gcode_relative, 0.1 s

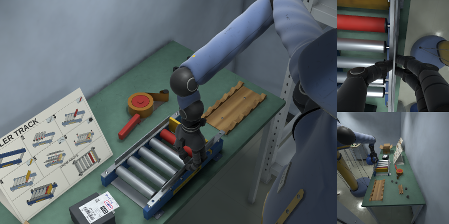R 415 -438 128, 0 0 -100, -87 49 0, 0, tips 0 -9 174, 15 11 177, -15 12 177. Base. Camera 281 602 1460, 14 -68 -72, -98 -20 1

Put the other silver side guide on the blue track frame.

G91 G1 X1.3 Y-0.3 Z-2.0 A0.2 B0.6 C-0.2 S0.0
M100 (thumb) 0.0 -1.3 1.1
M100 (index) 0.0 -1.2 -0.6
